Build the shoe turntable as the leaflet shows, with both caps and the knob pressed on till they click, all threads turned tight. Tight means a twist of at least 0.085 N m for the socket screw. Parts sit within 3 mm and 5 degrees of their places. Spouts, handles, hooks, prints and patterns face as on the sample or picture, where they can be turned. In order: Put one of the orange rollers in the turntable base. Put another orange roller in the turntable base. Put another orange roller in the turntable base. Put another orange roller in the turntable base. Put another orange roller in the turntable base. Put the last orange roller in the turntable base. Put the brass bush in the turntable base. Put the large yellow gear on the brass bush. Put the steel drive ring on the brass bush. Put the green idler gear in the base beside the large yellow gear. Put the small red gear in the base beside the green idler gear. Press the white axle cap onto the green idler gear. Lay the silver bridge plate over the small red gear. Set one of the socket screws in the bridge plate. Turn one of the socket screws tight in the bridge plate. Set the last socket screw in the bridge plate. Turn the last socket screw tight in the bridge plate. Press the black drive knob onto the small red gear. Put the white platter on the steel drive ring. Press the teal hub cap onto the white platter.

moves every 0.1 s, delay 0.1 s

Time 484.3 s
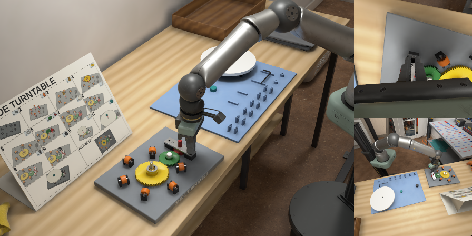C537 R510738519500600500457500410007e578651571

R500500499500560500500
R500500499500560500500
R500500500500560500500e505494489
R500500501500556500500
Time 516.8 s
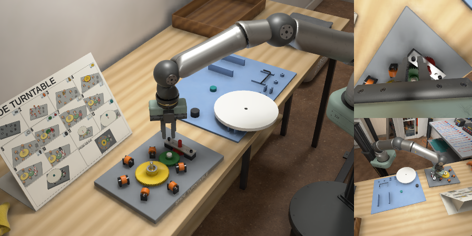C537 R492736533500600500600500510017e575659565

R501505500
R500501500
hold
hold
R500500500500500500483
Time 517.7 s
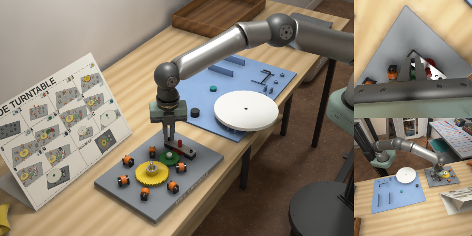C537 R492737533500600500600500509008e575660565

R500501500500524500500
R500501500500545500500
R500501500500555500500
R500501500500557500500
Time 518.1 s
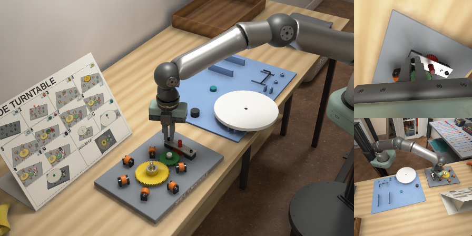C537 R492737533500600500597500474007e575659564

R500501500500557500500
R500501500500557500500
R500501500500557500500
R500501500500557500500
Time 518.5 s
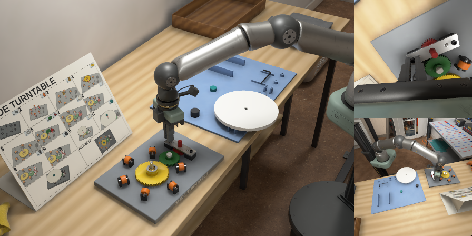C537 R492737533500600500543500410007e576658560

R500501500500557500500
R500501500500557500500e501501495
R500501500500557500500
R500501500500557500500
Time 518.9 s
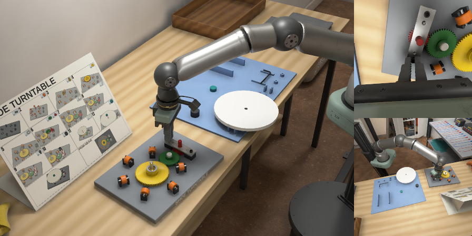C537 R492737533500600500459500409007e577658557

R500501500500557500500
R500501499500557500500
R500501499500557500500
R500501499500558500500
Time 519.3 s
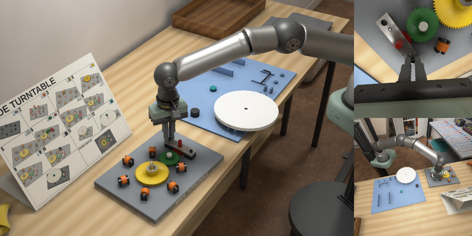C537 R492737533500600500404500473007e578659553

R500501500500558500500
R499501500500557500500
R499501499500557500500
R499501499500553500500
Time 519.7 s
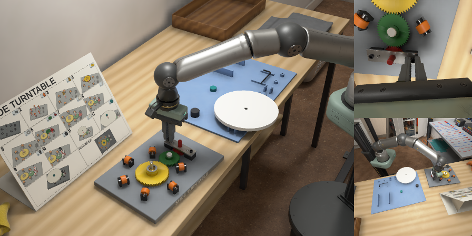C537 R493737533500600500417500556007e579660549

R499501499500533500500
hold
hold
R499500500500500501500
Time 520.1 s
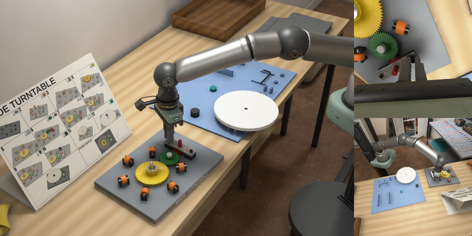C537 R493737533501600500456500590007e580661547

hold
hold
R499500499500499500510
hold
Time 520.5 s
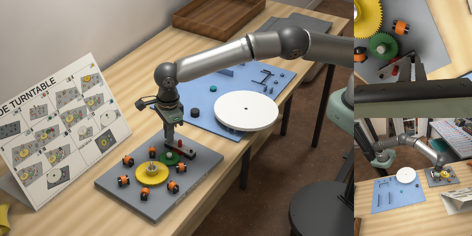C537 R493737533500600500456500590007e580660547

R500501500500496500500
R500500501500475500500
R500500501500453500500
R500500500500443500500
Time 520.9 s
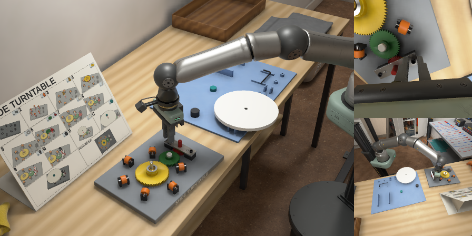C537 R492738533500600500442500581017e579660548

R500500500500441500500
R500500500500440500500
R500500500500441500500
R500500500500441500500
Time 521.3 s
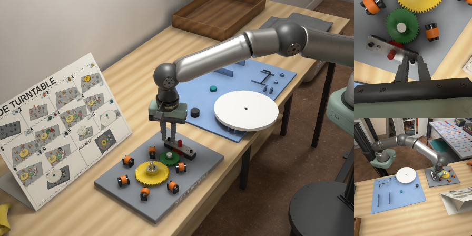C537 R492738533500600500400500506017e579659551

R500500500500441500500
R500500500500441500500
R500500500500441500500
R500500501500441500500
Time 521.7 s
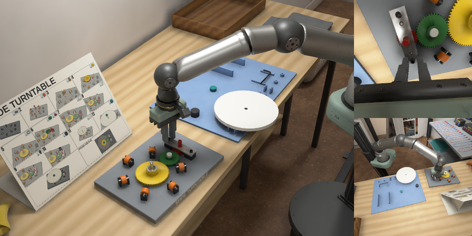C537 R492738533500600500433500426017e578659555

R500500500500441500500
R500500500500441500500
R500500500500441499500
R500500500500441500500
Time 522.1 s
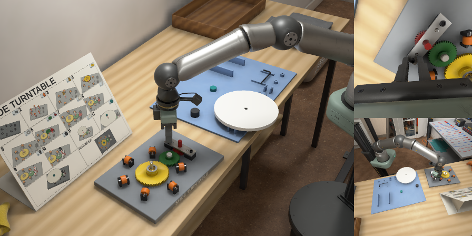C537 R492738533500600500516500401017e577658559

R500500500500441500500
R500500500500441500500
R500500500500441500500e496503511
R500500500500441500500
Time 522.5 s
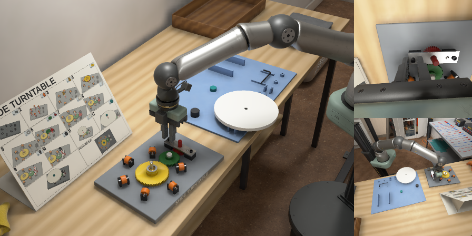C537 R492737533500600500587500451017e576659562

R500500500500440500500
R500501499500440500500
R500500500500441500500
R500500500500441500500
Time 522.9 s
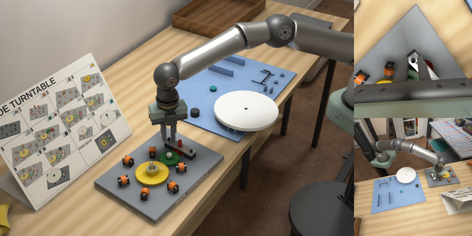C537 R492738533500600500592500539017e574661566

R500500500500441500500
R500501501500441500500
R500500500500445500500
R500500499500466500500
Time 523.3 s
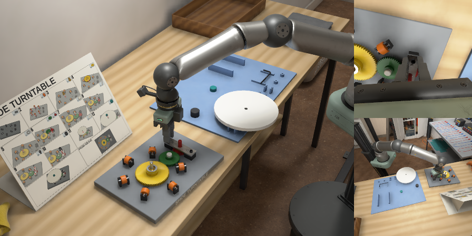C537 R492738533500600500527500596017e573662569

R500500500500488500500
hold
hold
R500500500500501500483
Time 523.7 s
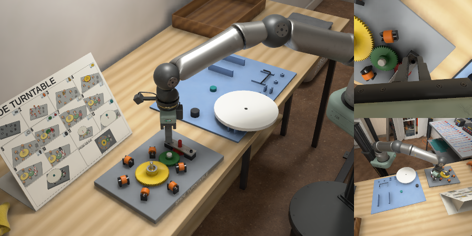C537 R492738533500600500497500600017e573663570

hold
hold
hold
R500500500500504500500
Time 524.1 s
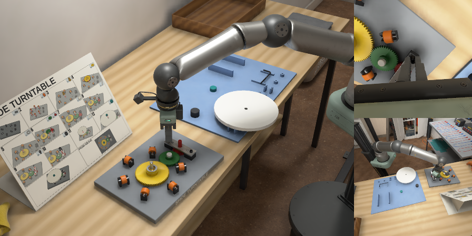C537 R492738533500600500497500600008e573663570

R500500500500525500500
R500500500500547500500
R500500500500556500500
R500500499500558501500
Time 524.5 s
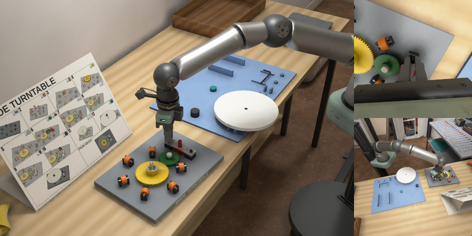C537 R492738533500600500534500594008e573662569

R500500499500559501500
R500500499500559500500e501499496
R500500499500559500500
R500500499500558500500
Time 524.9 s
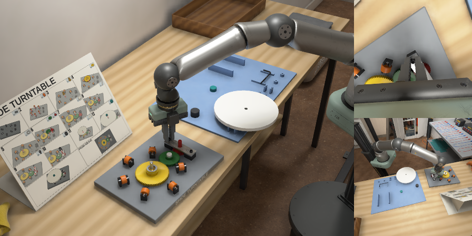C537 R492738533500600500594500533008e574661566

R500500499500558500500
R499500499500559501500
R499500499500559501500
R499500499500559500500
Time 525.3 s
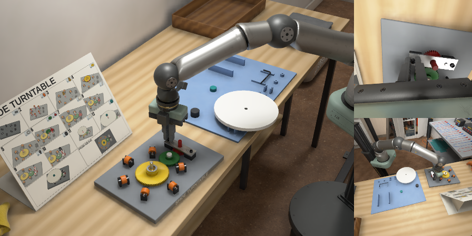C537 R493738533500600500585500447008e575660563

R499500499500559500500
R499500499500559501500
R499500499500559501500
R499500500500558501500
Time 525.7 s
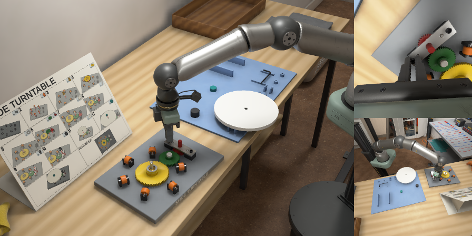C537 R493738533501600500512500401008e576659559

R499500500500558501500
R499500500500559500500
R499500500500559500500
R499500500500559501500
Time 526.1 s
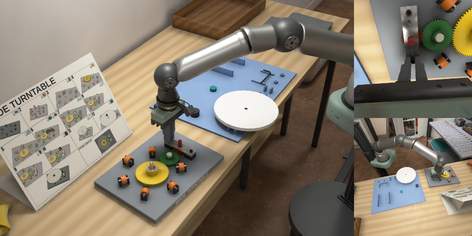C537 R493738533501600500430500428008e578659555

R499500500500559501500
R499500500500559500500
R499500500500559500500
R500500500501558500500
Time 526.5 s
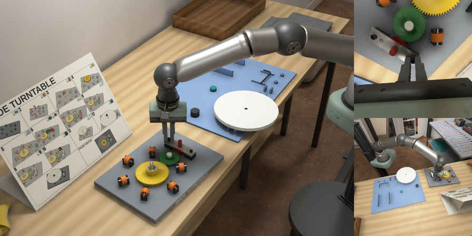C537 R492738533501600500400501510008e579660551

R500500500501558500500
R500500500500555500500
R500500500500534501500
R500499500500512500500
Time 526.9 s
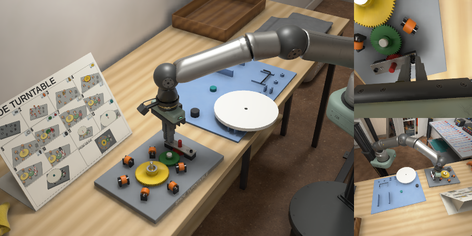C537 R492738533501600500443501582008e579661548

R500499500500502500500
hold
hold
hold
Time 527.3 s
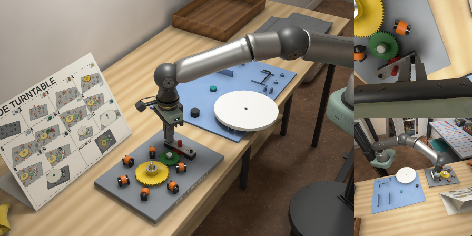C537 R492738533500600500452500588008e580660547

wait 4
R500499500500500500510
R500499500500500500509
hold
hold
hold
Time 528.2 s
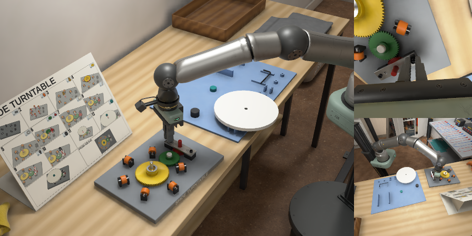C537 R492738533500600500452500588008e580660547

hold
R500500500500487500500
R500500500500463500500
R500500500500446500500
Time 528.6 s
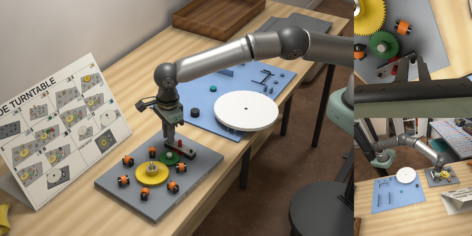C537 R492738533500600500445500584017e580660547

R500500500500441500500
R500500500500441500500
R501501501500441500500
R500501501500441500500
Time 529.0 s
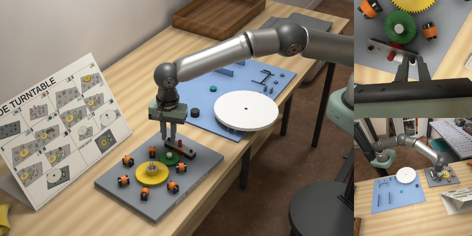C537 R492737532500600500401500514017e579659551

R500500500500441500500
R500500500500441500500
R500500500500441500500
R500499500500441500500
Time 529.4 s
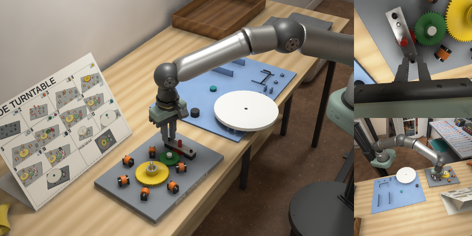C537 R492738533500600500427500431017e578659555

R500500500500441500500
R500500500500441500500e497501512
R500500500500441500500
R500500500500441500500
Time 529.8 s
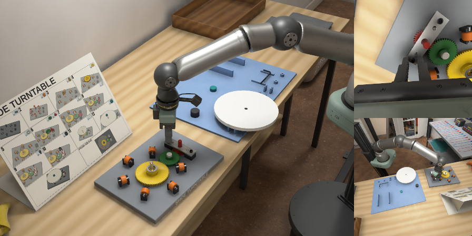C537 R492738533500600500509500400017e577659559

R501500500500440500500
R500500500500440500500
R500500500500441500500
R500501500500441500500
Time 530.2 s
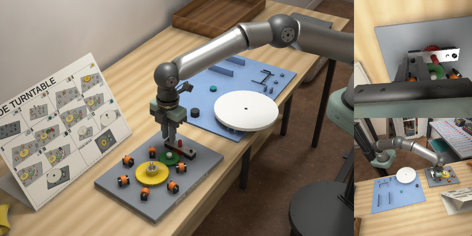C537 R492737533500600500584500446017e576659563

R500500500500441500500
R500500500500441500500
R500500499500441500500
R500500500500441500500
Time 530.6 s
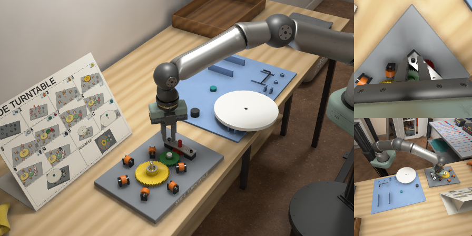C537 R492738533500600500595500532017e574661566

R500500500500441500500
R500500500500441500500
R500500501500441500500
R500500500500454500500
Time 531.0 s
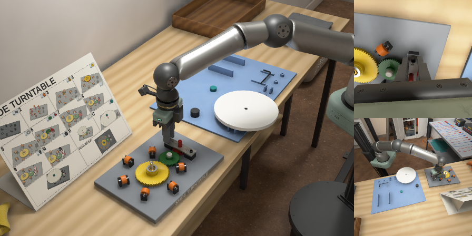C537 R492738533501600500534500594017e573662569

R500500500500478500500
hold
hold
hold
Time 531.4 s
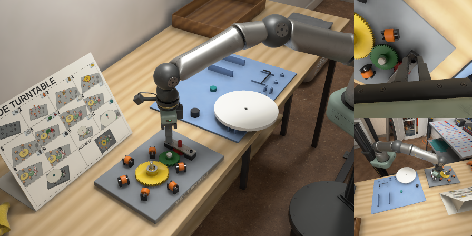C537 R492738533500600500493500600017e573663570

hold
R500501500
hold
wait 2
R500500500500500500482
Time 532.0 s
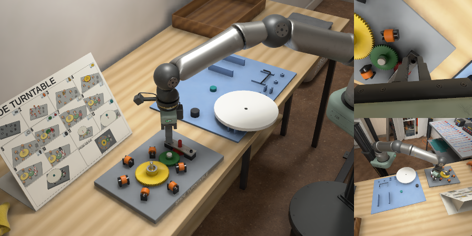C537 R492738533500600500494500600017e573663570

hold
hold
hold
R500500500499513500500
R500500500499537500500
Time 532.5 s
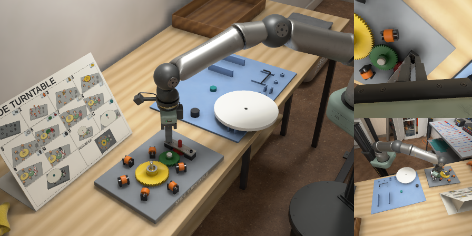C537 R492738533500600501494499600008e573663570

R500500500500554500500e501498497
R500500500501558500500
R500500499500559500500
R500500499500559500500
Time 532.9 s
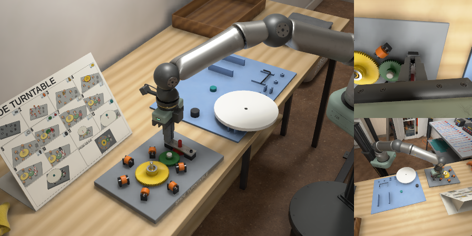C537 R492738533500600500559500580008e573662569

R500500500500559500500
R500500500500559500500
R500500499501559500500
R500500499501559500500
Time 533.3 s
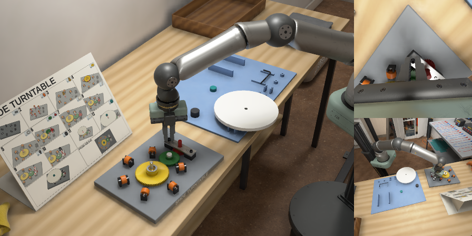C537 R492738533500600500600500503008e575660565

R500500499500559500500
R500500500500559500500
R500500500500559500500
R500500500500559501500
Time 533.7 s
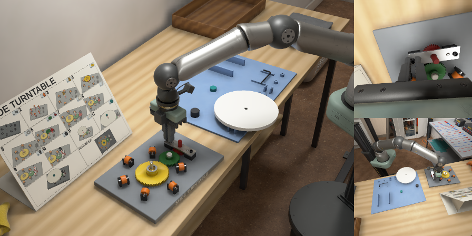C537 R493738533500600500565500424008e576659561

R500500499500559501500
R500500500500559500500
R499500500500559500500
R499500500500559500500
